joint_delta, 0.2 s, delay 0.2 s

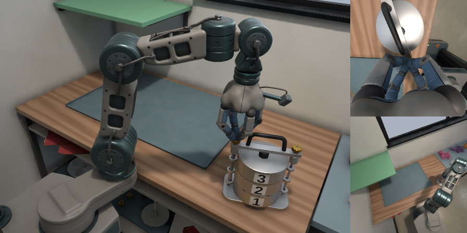R joints 13 46 2 84 -2 94 165, 395 -318 202, 0 -1 -100, -74 67 -1, 5, tips 0 -12 157, 6 0 155, 0 12 157, -7 0 155. Torso joints 480. Base. Camera -223 -524 667, 70 46 -55, 56 -83 2

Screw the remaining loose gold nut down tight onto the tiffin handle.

R518470507448524548438523t500486501i519500502m500513500r482500502 B500500500
